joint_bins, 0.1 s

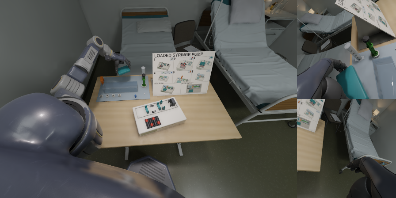R joints 92 70 -47 106 77 -99 1, 380 -449 1159, 0 0 -100, 100 0 0, 96, tips 15 -12 123, 21 106 124, 4 106 125, -13 107 122, -28 104 102. L joints 60 73 -62 44 89 -74 -58, 581 484 998, 1 0 -100, -83 55 0, 83, tips 15 2 126, 24 -96 126, 7 -97 125, -10 -42 56, -22 -42 51. Torso joints 644. Base. Head 26 54. Camera 98 33 1495, 52 26 -81, 44 -90 0

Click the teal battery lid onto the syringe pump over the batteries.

128 128 128 128 128 128 128 255 128 128 128 128 128 128 128 128 128 128 128 128 128 128 128 135 131 128 148 128 122 142 183 128 128 128 128 128 128 128 128 128 128 128 128 128 128 128 128 128 128 128 128 128
